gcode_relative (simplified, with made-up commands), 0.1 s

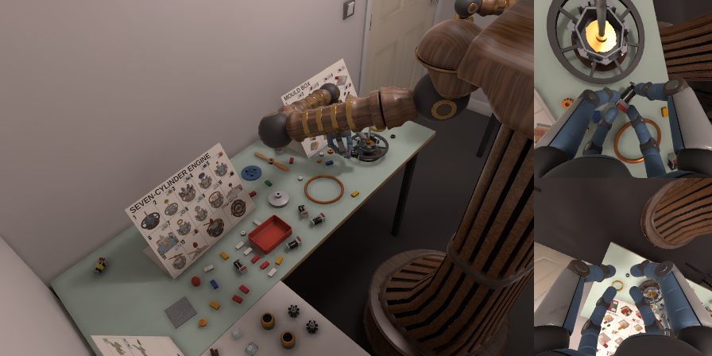R 435 -301 1116, 0 0 -100, 10 100 0, 43, tips 0 -32 179, 32 0 179, 0 31 179, -32 0 179. L 519 117 887, -25 -21 -95, -73 -61 32, 50, tips 0 42 179, 20 0 181, 0 -28 179, -21 -1 181. Base. Camera -409 981 1965, 64 -32 -70, -52 -85 -9

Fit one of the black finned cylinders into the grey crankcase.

T1 G91 G1 X0.0 Y0.0 Z0.0 A0.0 B0.0 C0.0 S43.1
T2 G91 G1 X10.9 Y-10.5 Z8.2 A-0.1 B-0.3 C5.5 S50.3
